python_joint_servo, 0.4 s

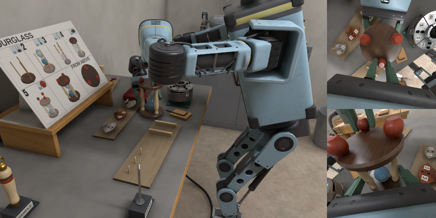R joints 89 8 -85 60 -46 70 -89, 457 105 71, -50 72 -48, 82 57 0, 88. L joints 110 40 -84 117 -87 95 -164, 416 149 173, 0 -1 -100, -88 -48 0, 23. Torso joints 459. Base. Camera 198 1089 559, 17 -87 -47, -98 -20 1
right.servo_j([1.549, 0.141, -1.491, 1.055, -0.809, 1.220, -1.557])
right.gripper.move(0.088)
left.servo_j([1.920, 0.695, -1.464, 2.049, -1.525, 1.658, -2.857])
left.gripper.move(0.023)
torso.move(0.459)
base.move(0.000, 0.000, 0.000)

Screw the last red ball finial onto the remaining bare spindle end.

right.servo_j([1.551, 0.141, -1.491, 1.056, -0.808, 1.222, -1.557])
right.gripper.move(0.081)
left.servo_j([1.937, 0.694, -1.482, 2.050, -1.520, 1.648, -2.335])
left.gripper.move(0.037)
